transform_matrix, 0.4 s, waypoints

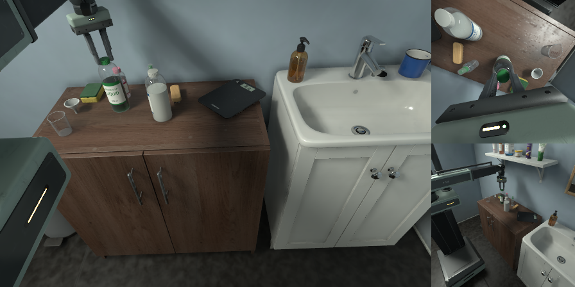R 25 758 201, 0 0 -100, -80 -60 -1, 32. Camera 389 -64 587, -1 72 -69, 100 -2 -4
matrix: 0.604 -0.797 0.004 0.025 -0.797 -0.604 0.004 0.758 -0.001 -0.005 -1.000 0.201; gripper: 0.032

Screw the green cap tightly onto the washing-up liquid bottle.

matrix: 0.230 -0.973 -0.003 0.024 -0.973 -0.230 0.010 0.759 -0.010 0.000 -1.000 0.201; gripper: 0.047
